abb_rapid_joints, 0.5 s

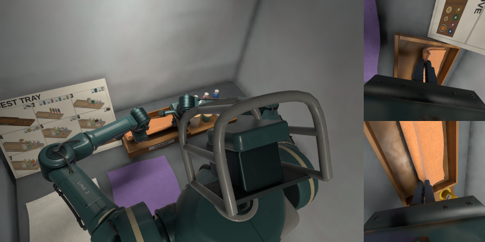R joints 80 34 -87 100 61 -80 -22, 536 -118 65, 38 0 -92, 92 0 38, 5. L joints 92 25 -101 95 -112 73 -14, 537 70 65, 38 0 -92, 92 0 38, 6. Torso joints 334. Base. Camera -104 243 903, 57 -35 -74, -45 -89 8
T_ROB_R: MoveAbsJ [80.4,33.6,-87.0,99.6,60.8,-80.1,-22.0], vmax, fine, tool0;
T_ROB_R: g_MoveTo 5.1;
T_ROB_L: MoveAbsJ [91.5,24.7,-101.2,95.3,-111.7,72.8,-14.3], vmax, fine, tool0;
T_ROB_L: g_MoveTo 6.2;
Set_torso [333.5];
Set_base [0.0,0.0,0.0];

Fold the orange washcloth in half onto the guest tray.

T_ROB_R: MoveAbsJ [77.8,34.8,-88.5,103.1,57.2,-78.9,-18.7], vmax, fine, tool0;
T_ROB_R: g_MoveTo 5.4;
T_ROB_L: MoveAbsJ [90.2,25.2,-103.8,98.9,-115.4,71.4,-9.6], vmax, fine, tool0;
T_ROB_L: g_MoveTo 5.5;
Set_base [-0.2,0.0,0.0];
